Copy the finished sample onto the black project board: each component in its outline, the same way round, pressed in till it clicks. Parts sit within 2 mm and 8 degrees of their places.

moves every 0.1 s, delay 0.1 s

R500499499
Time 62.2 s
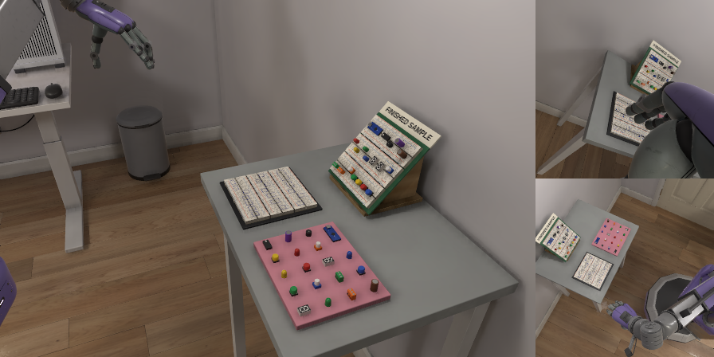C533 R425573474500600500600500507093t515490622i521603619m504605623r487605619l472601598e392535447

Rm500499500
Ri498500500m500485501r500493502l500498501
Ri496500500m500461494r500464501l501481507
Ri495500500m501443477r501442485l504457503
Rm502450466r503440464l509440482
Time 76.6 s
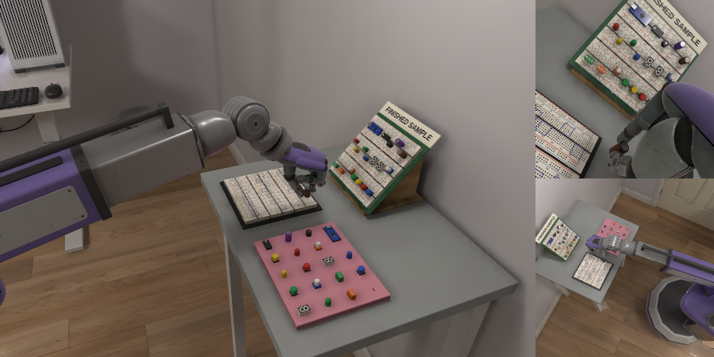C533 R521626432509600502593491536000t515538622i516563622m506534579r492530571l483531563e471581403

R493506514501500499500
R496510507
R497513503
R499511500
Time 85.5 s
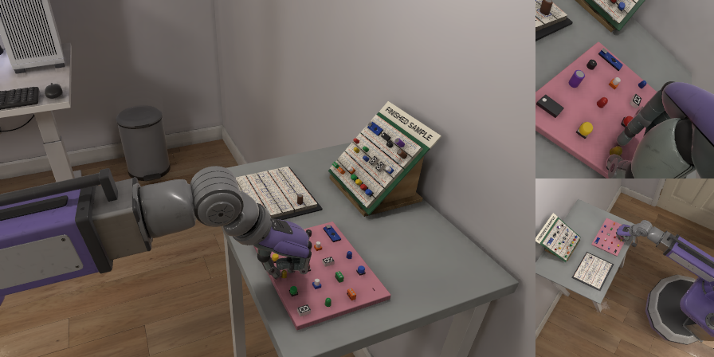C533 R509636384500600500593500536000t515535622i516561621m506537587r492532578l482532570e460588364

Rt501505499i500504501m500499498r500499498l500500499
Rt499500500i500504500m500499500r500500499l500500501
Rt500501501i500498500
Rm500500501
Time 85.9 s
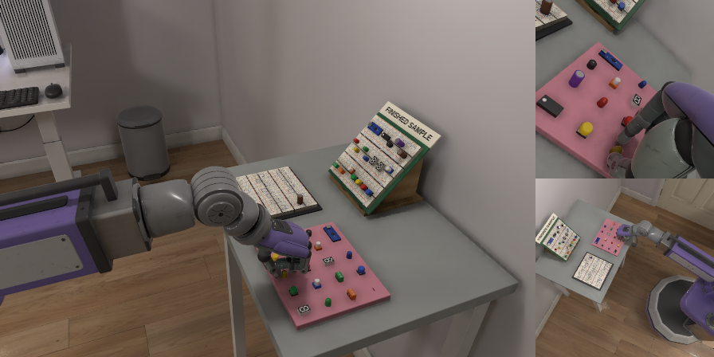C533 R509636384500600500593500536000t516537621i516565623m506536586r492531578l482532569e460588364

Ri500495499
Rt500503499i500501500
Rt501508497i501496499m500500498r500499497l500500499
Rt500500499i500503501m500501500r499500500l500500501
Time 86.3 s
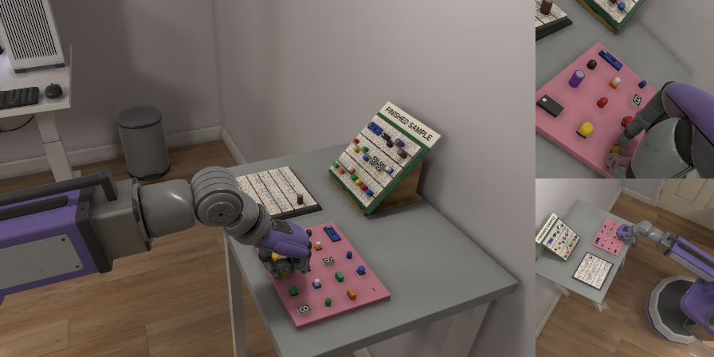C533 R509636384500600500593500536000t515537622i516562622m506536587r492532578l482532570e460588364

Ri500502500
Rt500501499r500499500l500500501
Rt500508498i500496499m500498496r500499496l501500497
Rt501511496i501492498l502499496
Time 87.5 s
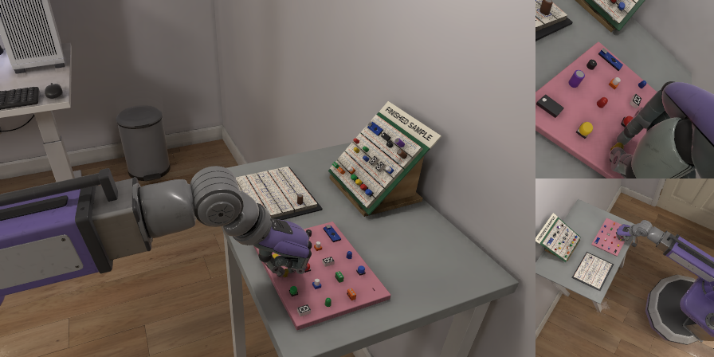C533 R509636384500600500593500536000t516542620i516562622m507534580r492529570l484530560e460588364

Rt500503499i500498499m500499496r500500496
R499498499t500502499i500499500m500499496
R499496499t500501499i500499500m500499496r500501498l500501502
R500494499t500501500i500499500m500500499r500501499
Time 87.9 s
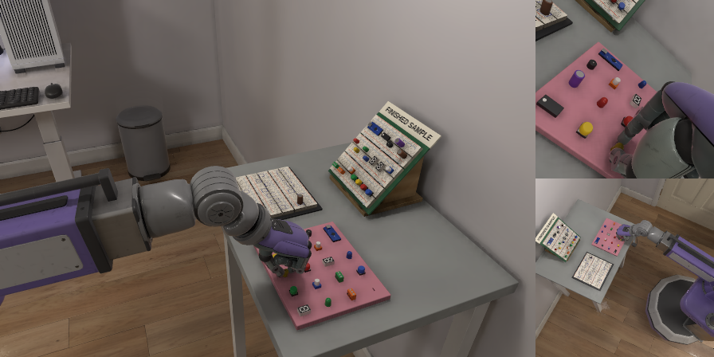C533 R509636384500600500593500536000t516541621i516563622m507533575r492528566l483531558e460588363

R500492499m500500502r500501501l501500504
R500493499t500501500l501500504
R499495499i500499500m500500503r500500502
Ri499500500m500501503l500500503
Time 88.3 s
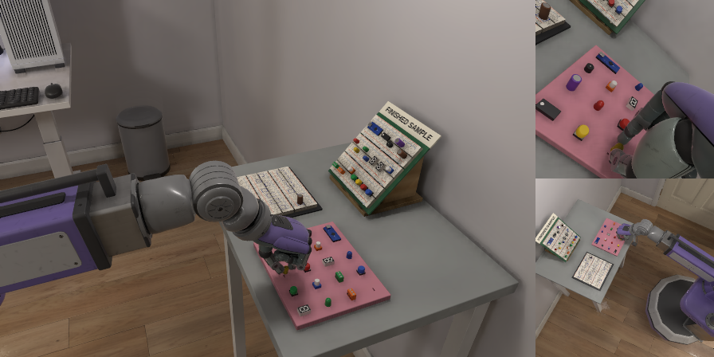C533 R509634384500600500593500536000t516541621i516563622m507533575r492529568l483531560e460586363

Ri500499500l500500503
Rt500502500i501498500m500501502r499500500
Rt500503500i500498500m500500502
R500497500
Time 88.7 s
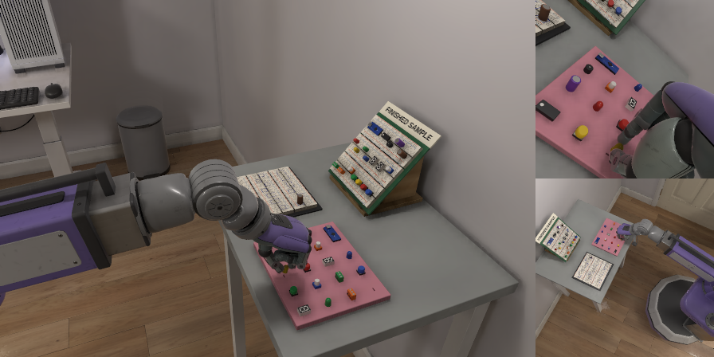C533 R509633384500600500593500536000t516541621i516564622m507534577r492529570l483531563e460586363

R500493500t500504499i500498500m500500502l501501502
R499488499r500501500
R499485500500499499500t500504499
R498486504
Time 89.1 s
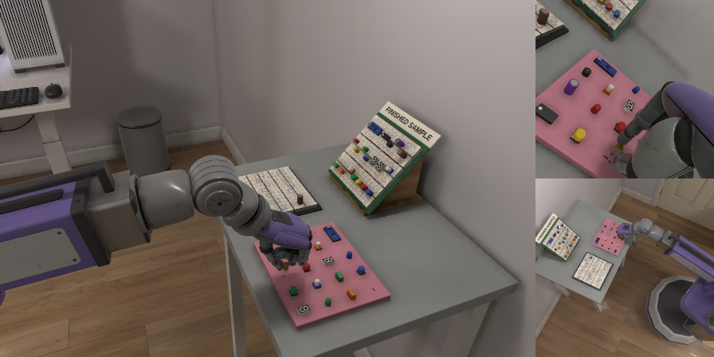C533 R509631384500600500593500536000t516541622i516563622m507534578r491530571l483531563e460584364

R498489509501500498500
R496492515t500505499i500497500
R495494521502500498500
R494496529502500497500
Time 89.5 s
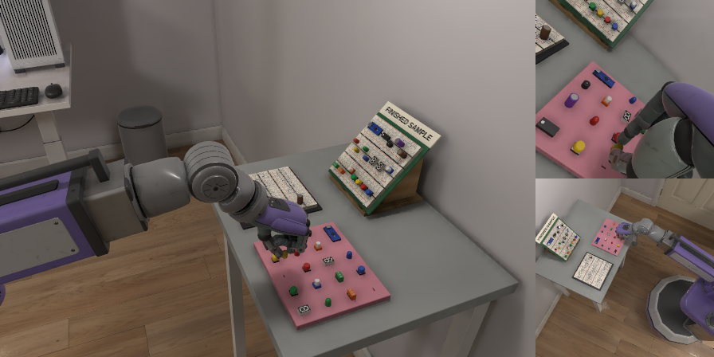C533 R508627387502600501593498536000t516541622i516563622m507534578r492530572l483531564e459581366

R493498535502500496500
R491499543502500496500t500506498
R489499548502500495500
R488499553503500495500
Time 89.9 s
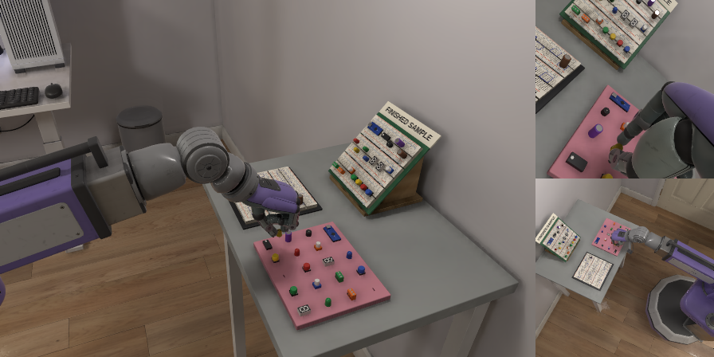C533 R505626401506600503593493536000t516541622i516563622m507534578r492530572l483531564e455582377

R488499555503500495500
R489499555503500495500
R488499555503500495500
R488499553503500495500
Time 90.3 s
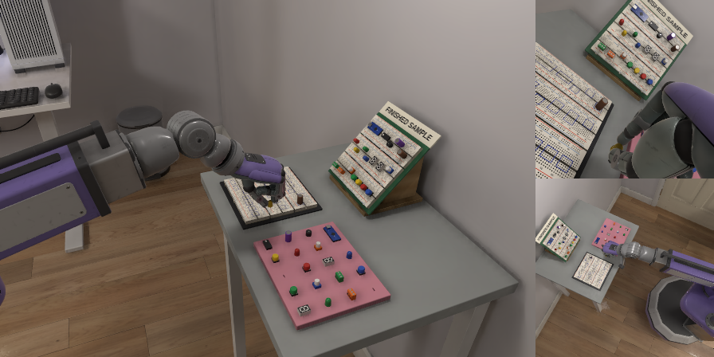C533 R501626424513599506592485535000t516541622i516563622m506534578r492530572l483531564e449584394

R489499552503499495500
R490500545503499495500
R492501539503500496500
R493502531503500497500
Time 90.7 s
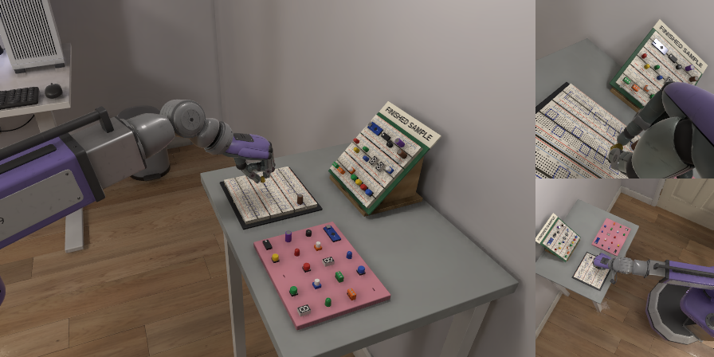C533 R497626445520598509591478535000t516541622i516563622m507534578r492530572l483531564e444586410

R495503526502500497500
R495505519
R497507513501500498500
R498510506
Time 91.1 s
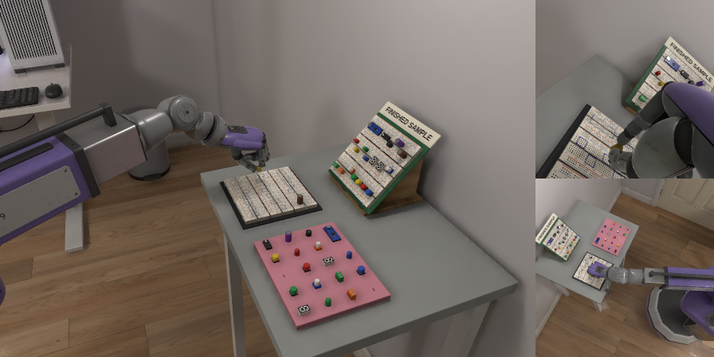C533 R494628456524596511590474534000t516541622i516563622m506534578r492530572l483531564e441588419

R499513501
R500512499
R500509499
hold
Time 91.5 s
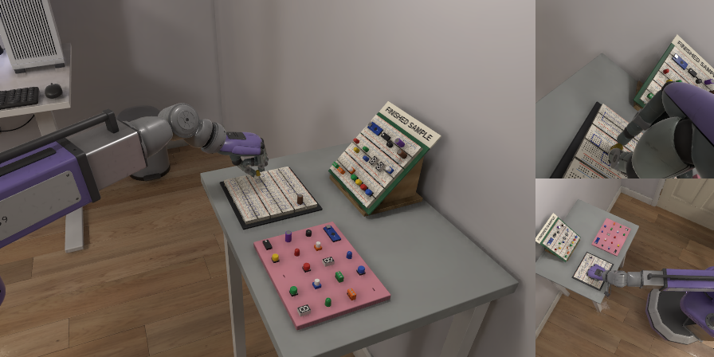C533 R494633458525596512590472534000t516541622i516563622m507534578r492530572l483531564e440593420

hold
hold
R501498499497500507500
R503498500493500514500
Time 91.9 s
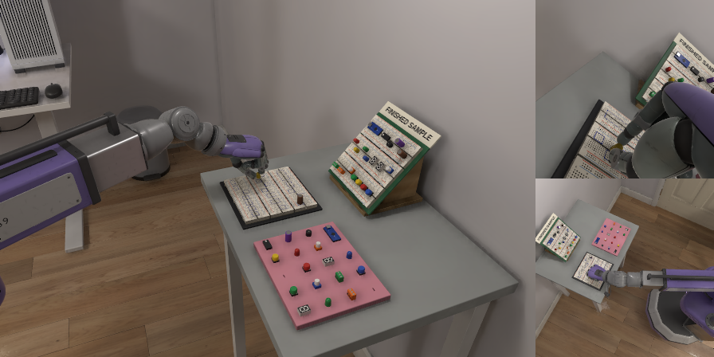C533 R494634458525596512590472534000t516541622i516563622m506534578r492530572l483531564e440594420

R504497501491500518500
R503497501491499518500
R502497500494500512500
R501499499
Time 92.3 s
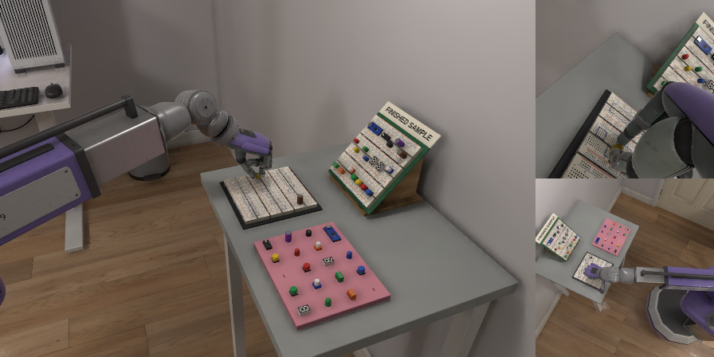C533 R494633458504600501593496536000t516541622i516563622m506534578r492530572l483531564e450586426

hold
hold
hold
R500501499500496500500
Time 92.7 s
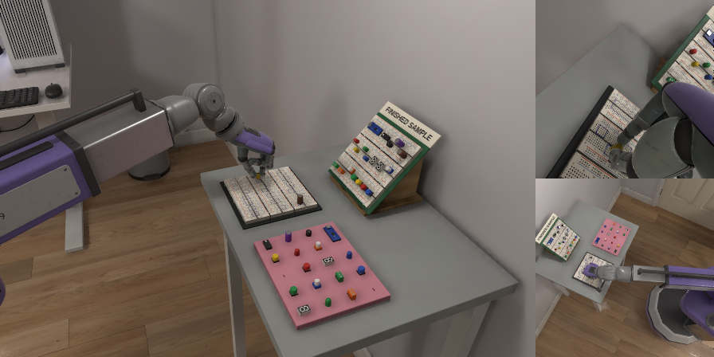C533 R495633458500600499593501536000t516541622i516563622m506534578r492530572l483531564e452585427

R500502499500493500500
R500503499500494500500
R499503500
hold
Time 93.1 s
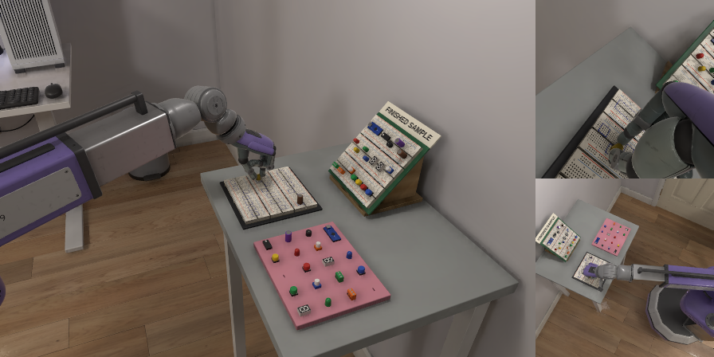C533 R495634458500600499591501542000t516542622i516563622m506534578r492530572l483531564e453586426

hold
hold
R500499499
R500498499
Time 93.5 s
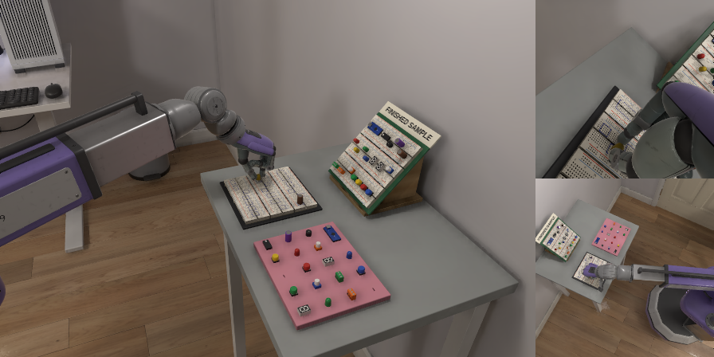C533 R495635458500600499591501542000t516542622i516563622m506534578r492530572l483531564e453586426

hold
hold
R500500500
R500501500
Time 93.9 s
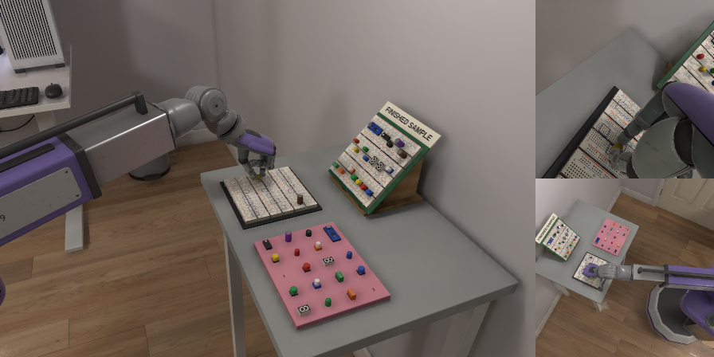C533 R495634458500600499591501542000t516542622i516563622m506534578r492530572l483531564e453586426

hold
R499501499
hold
hold
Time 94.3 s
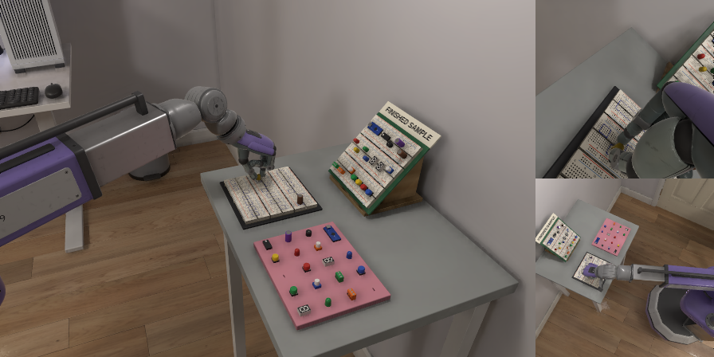C533 R495635458500600499591501542000t516542622i516563622m506534578r492530572l483531564e453586426

hold
R500499499
R499497499501499499500
R498496498503500495500
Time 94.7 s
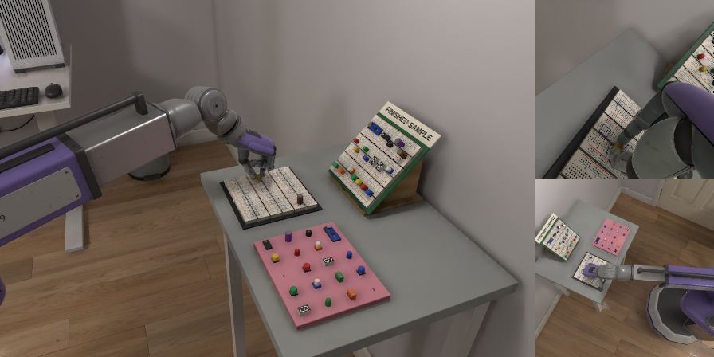C533 R495634458500600499591501542000t516542622i516563622m506534578r492530572l483531564e453586426

R497495498505500491500
R497497498505500493500
hold
hold
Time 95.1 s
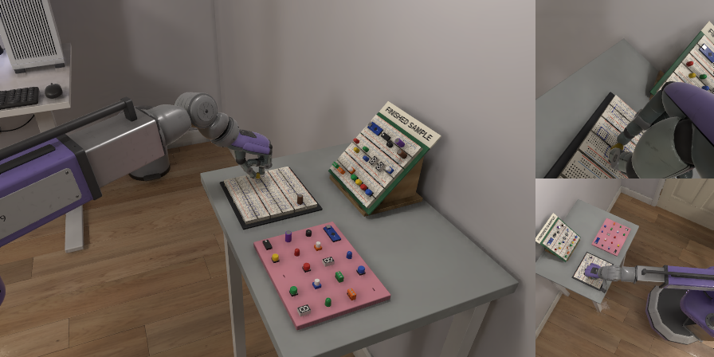C533 R494634458508600505590491542000t516542622i516563622m506534578r492530572l483531564e449588423

R500499499500500499500
hold
hold
R500500499
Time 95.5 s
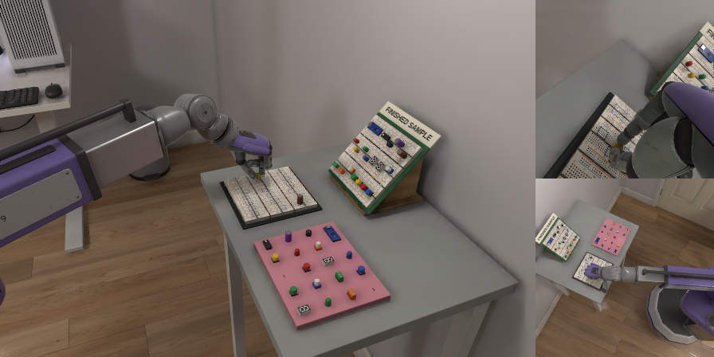C533 R494634458509600505590490542000t516542622i516563622m506534578r492530572l483531564e449588423

R500502499
R500503499
R500503499
hold
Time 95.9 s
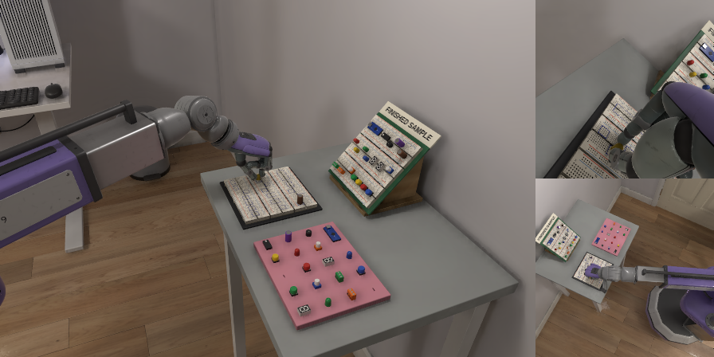C533 R494635458509599505590490542000t516542622i516563622m506534578r492530572l483531564e449589423

hold
hold
R499500499t500510496i501493499m500499500r500499498l501500500
R499502499t500511495i501492498m500499497r500499496l501500498
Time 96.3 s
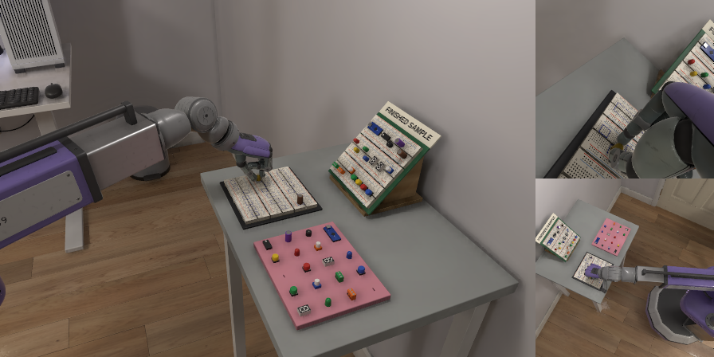C533 R495635458509599505590490542000t516542622i516563622m506534578r492530572l483531564e449590423

R500502499i501492498m500499496l501500496
R500502499m500499496r500499496
Ri501491498m500499496r500499496l501500497
Rm501499496r500500496l500500497
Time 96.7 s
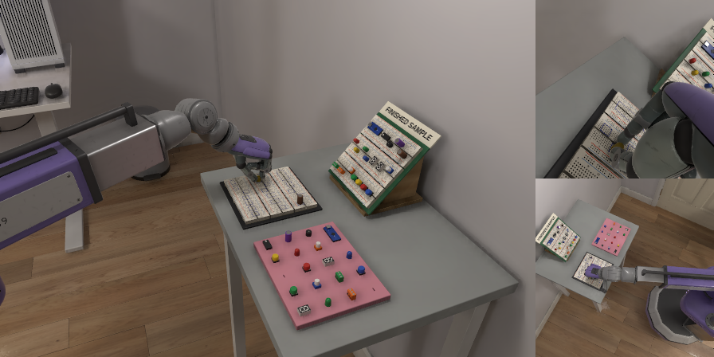C533 R494636458509599505590490542000t516543621i516563622m506534575r492529568l483531560e449590423

hold
Rm500499496r500500497
hold
Rt500505498i501496499m500500499r500500499
R500499499t501500500i500500499m500500502r500500501
Rt500499500i500501500
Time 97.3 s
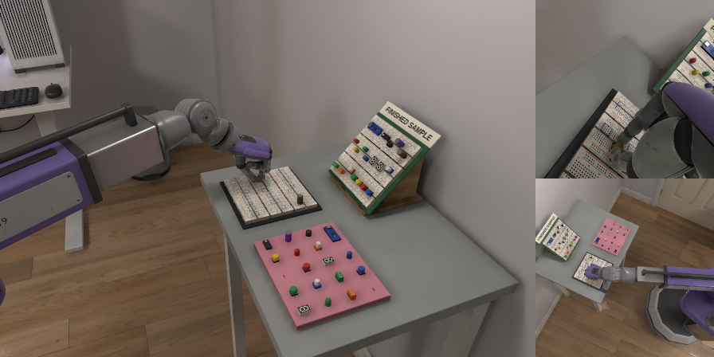C533 R494636458509599505590490542000t516543621i516563622m507533571r492529565l483531557e449590423

Rm500500501
Rt500499500i500501501
Rt500499500i500501500
R500495499t500494500i500505500m500500501r500500501l500500501
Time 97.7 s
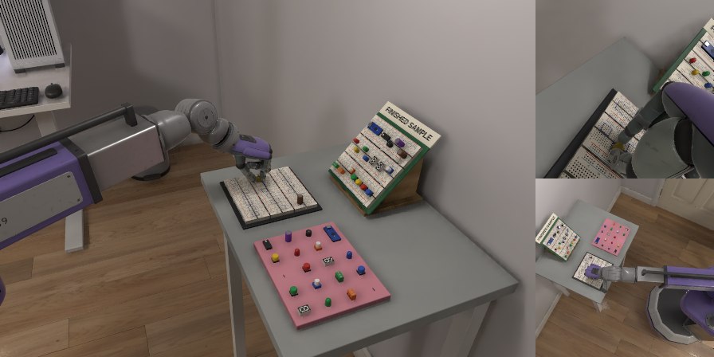C533 R494636458509599505590490542000t516541622i516565623m507533573r492529566l483531557e449590423

R499487499t499487500i499507500m500500506r500500504l500499505
R501479496t499486500m500501505r500499506l500499507
R503474490500500501500m500500507r499502508l500500506
R508477477t500496500i500501500m500500506r499502506l500501504
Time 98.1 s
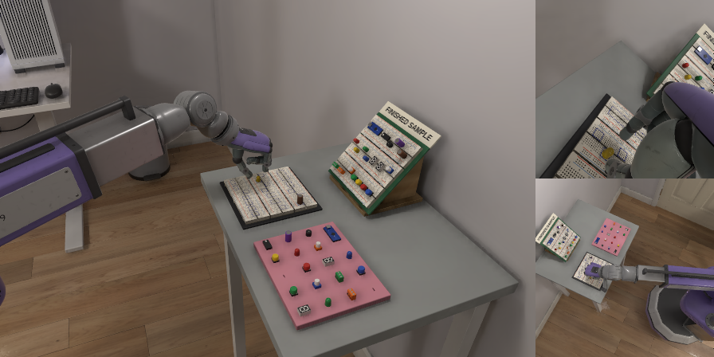C533 R495631457509600505590490542009t515528622i515571623m507534578r492528571l482530562e449587422

R512485462499501501500m500501506r499502505
R517493449499502501500i500499500r500501503l500502506
R518497446i500498500m499501502r500501502
R520498443499501502500i500497500m499501502
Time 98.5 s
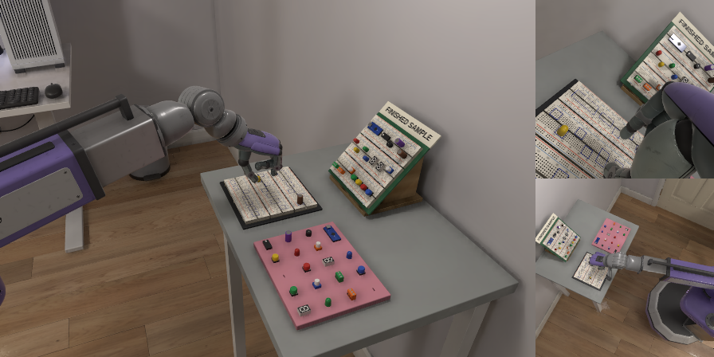C533 R500626441507600504591492541012t515526622i515571623m507534584r491531577l482532568e453581411

R519499444499501502500m500501502
R519499443m500502502
R519499443499502501500l500500501
R519499443
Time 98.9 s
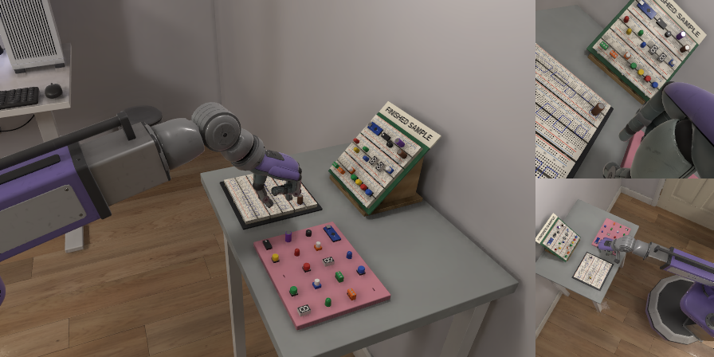C533 R509625419505600503591494540011t515526622i515569623m506536586r491531578l482532569e459581393

R519499444498501502500
R519499443498501502500l500500501
R519499443
R519499444499502501500
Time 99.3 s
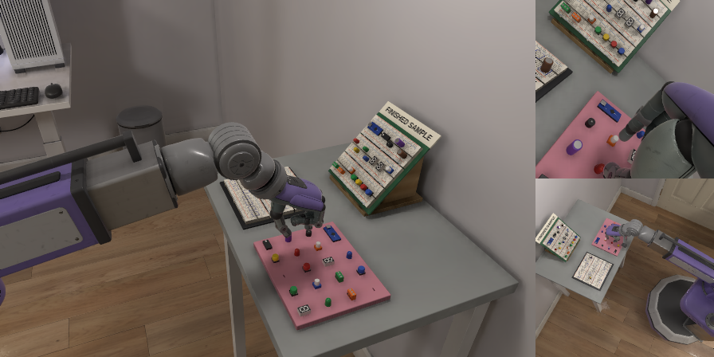C533 R517625397503600502592497539011t515526622i515569623m506536587r491531578l482532570e467580376

R518499446499502501500
R517501450499502501500
R514504456499501501500
R511509467
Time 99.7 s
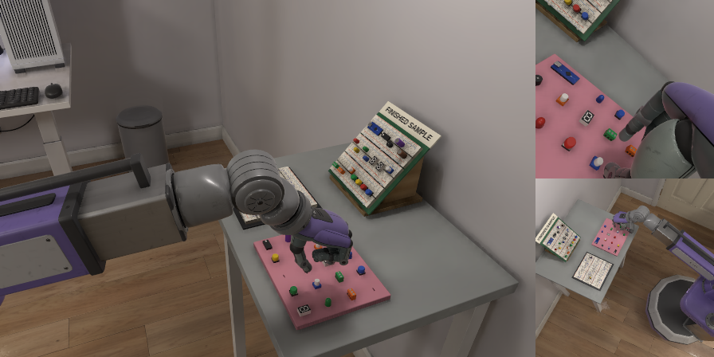C533 R524626376501600501593499537011t515526622i515569623m506536587r491531578l482532570e474580359

R507514479499501501500
R503515489
R501512495
R499507498
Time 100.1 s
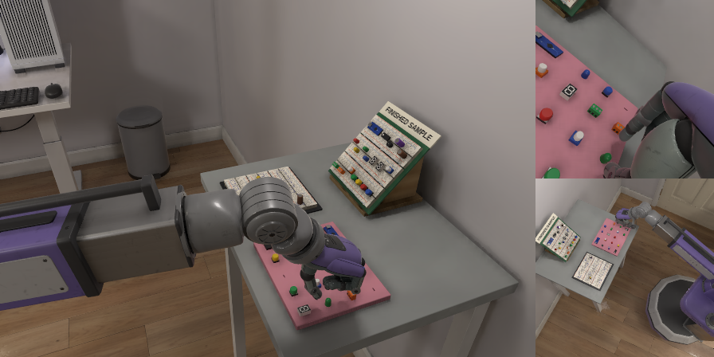C533 R527631368500600500593500536011t515526622i515569623m506536587r491531578l482532570e478583351

R499503499
hold
hold
hold
R499502500
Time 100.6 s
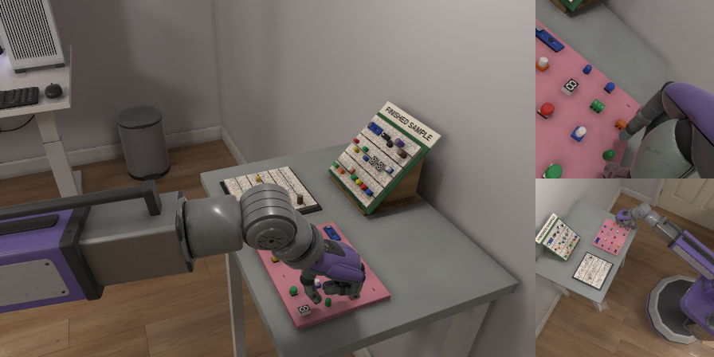C533 R527633368500600500593500536011t515526622i515569623m506536587r491531578l482532570e478585351

R499505500
R499507500
R500506499
R500505499
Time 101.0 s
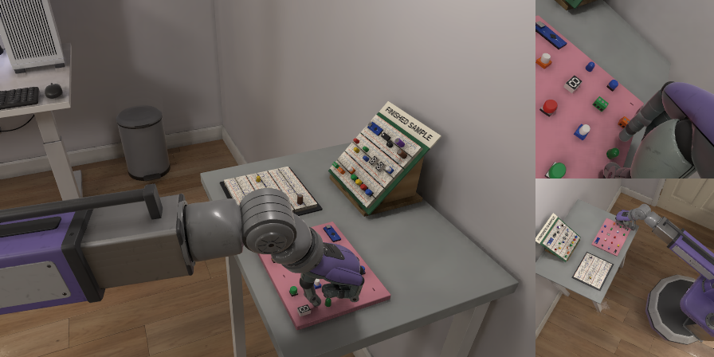C533 R527635368500600500593500536011t515526622i515569623m506536587r491531578l482532570e478587351

hold
hold
hold
Rt500503500i500498500
Rt500506500i500495499
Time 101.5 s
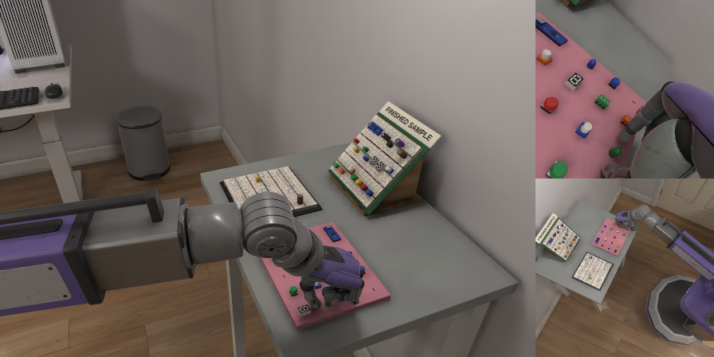C533 R527636368500600500593500536011t515526622i515569623m506536587r491531578l482532570e478588351

Rt500509500i501492499
Rt500504500i501496499
Rt500504500i501496499
Rt500500499i499505501
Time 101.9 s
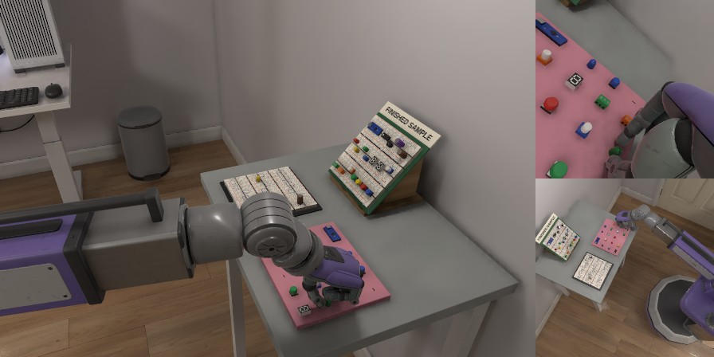C533 R527636368500600500593500536001t515534622i516562622m506536587r491531578l482532570e478588351

Rt501505498i500501500m500499498r500499498l501500499
Rt500501500i499506501m500499500r500500499l500500501
Rt500501501i499500500m500500501
Ri500497500
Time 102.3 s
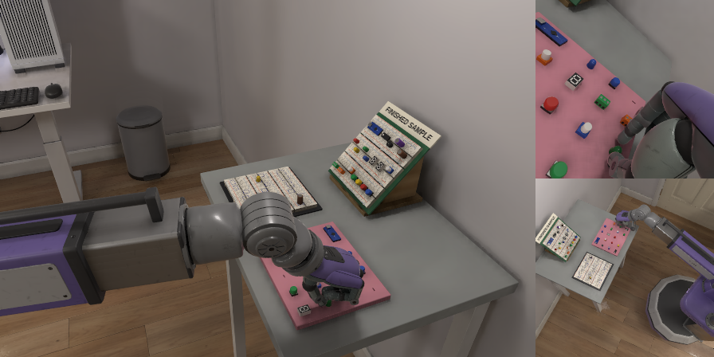C533 R527636368500600500593500536000t516536621i515566623m506536586r491531578l482532570e478588351

Rt500499501i501497500m500501500
Rt500505499i500497500m500500499l501500500
Rt500501500i500499500m500500499
Ri500496499
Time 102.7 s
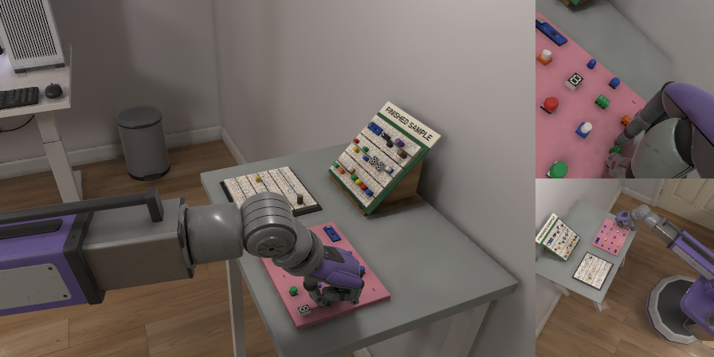C533 R527636368500600500593500536000t515538622i516562622m506536586r491532578l482532570e478588351

Rt500502499i501496499
Rt500499500i500499500m500500501
Rt500502499i500501500
Rt500506498i500496499m500499498r500499498l501500499
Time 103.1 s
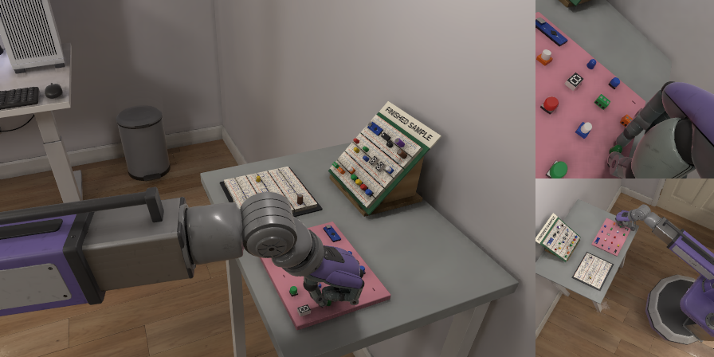C533 R527636368500600500593500536000t515537622i516561622m506536587r491532578l482532570e478588351

Rt501511496i501491498m500498496r500499496l501499496
Ri501490497m500498496r500499496l502499496
Rm500498496r500499496l502499496
Rm500498496r500499496l502500496
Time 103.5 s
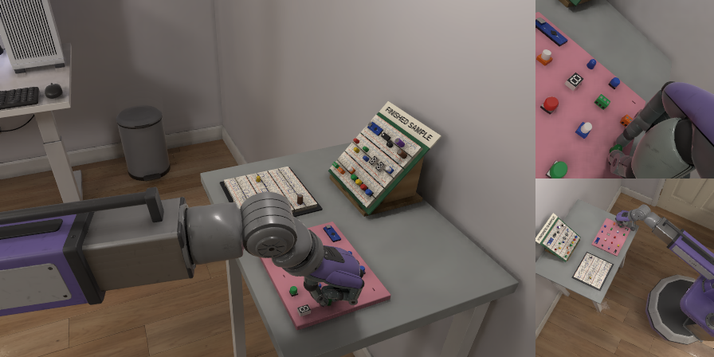C533 R527636368500600500593500536000t515539621i516559622m506535584r491531575l483531566e478588351

Rt501507498i501494499m500498496r500499496l501499496
Rt501506498i501495499m501499496r500499496l501500497
R499497500t500505498i500496499m501499496r500499496l500500498
R499495500t500504499i500496499m500499496r500499496l500501499
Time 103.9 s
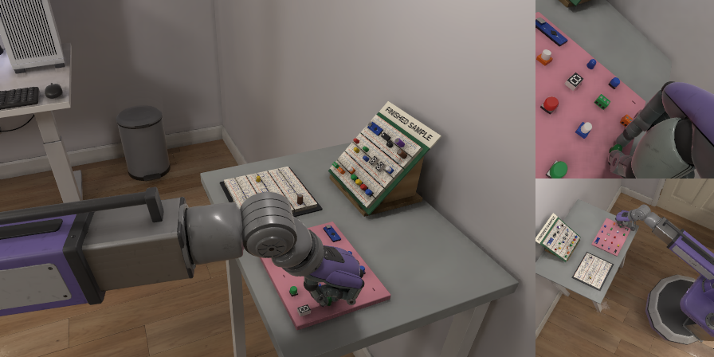C533 R527636368500600500593500536000t516539621i516559622m507533580r492529571l484530561e478588351

R499492499i500497499r500500497l500501500
R499492499t500504499i500498499m500500498l500501502
R500494499m500501500r500501500
Rl500500503
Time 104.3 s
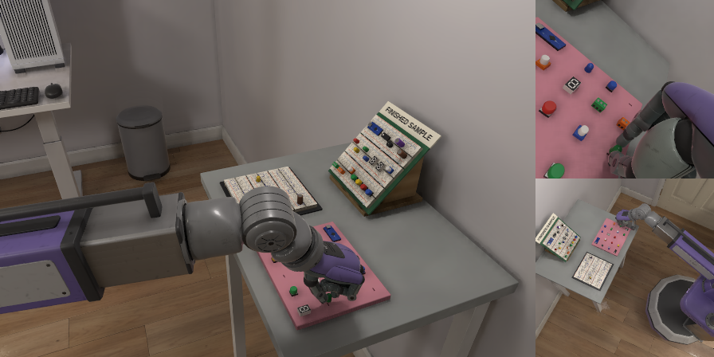C533 R527634368500600500593500536000t515538622i516560622m507533577r492529569l483531561e477586351

Rm500500502r500500501
Rt501503499l501500503
Rm500500502
R499497499i500498500
R499495499
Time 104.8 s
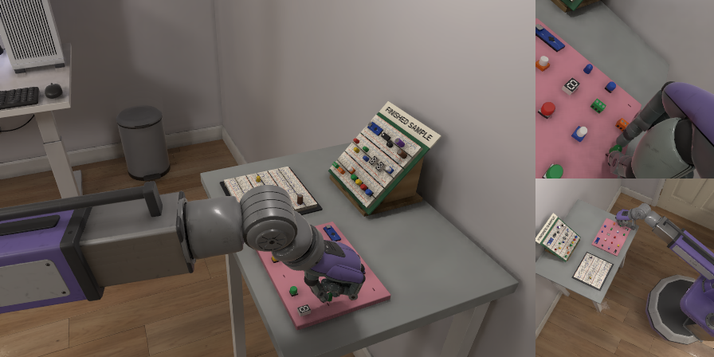C533 R527634368500600500593500536000t515538622i516560622m507533578r492529571l483531563e478586351

R499490499
R499486500
R499485502
R497487507
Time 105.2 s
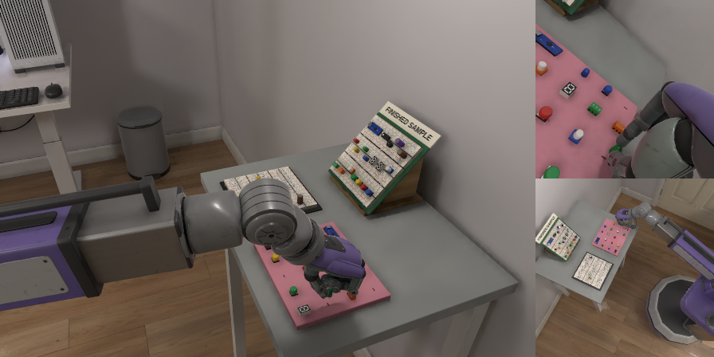C533 R527630368500600500593500536000t516538622i516560622m507533579r492529571l483531563e478583351

R495490513501499499500
R493493519
R492496526501500499500
R490497532501500499500
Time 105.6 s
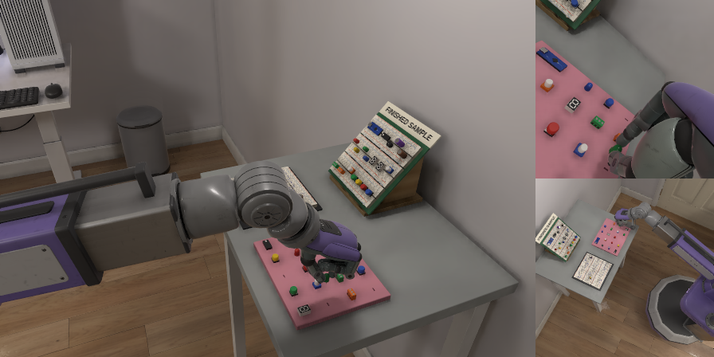C533 R525626373501600501593499537000t516538622i516560622m507533579r492529571l483531563e476580355

R488498539501500498500
R485498546502500498500
R484499552502500498500
R483499554502500498500
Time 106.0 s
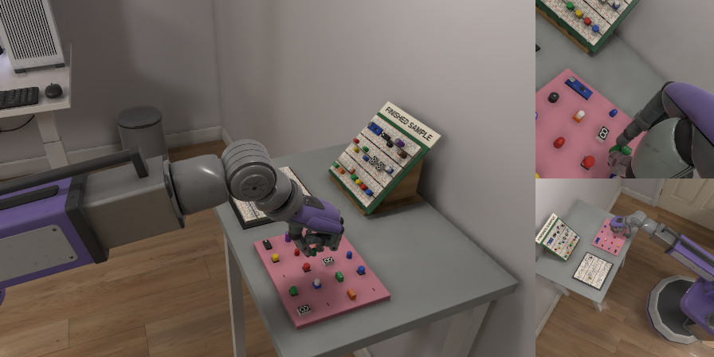C533 R521626389503600502593497536000t516538622i516560622m507533579r492529571l483531563e471580367

R483499555
R482499556502500498500
R482499556
R482499556502500498500
